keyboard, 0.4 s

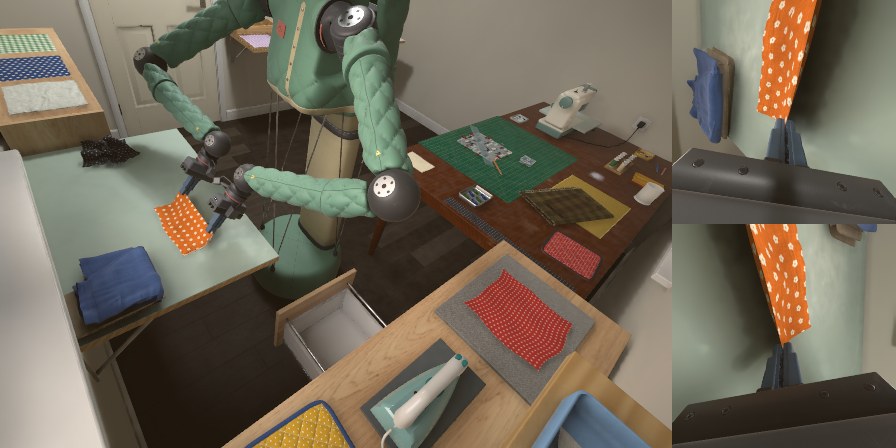R -404 818 929, -51 76 -41, -59 -65 -48, 2. L -271 817 763, -50 76 -40, 60 65 47, 2. Base. Camera 1663, 11 69 72, 99 -16 0

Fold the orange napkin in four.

R> d18 f17 w14 k2 j3 L> d18 f16 w15 k2 j3
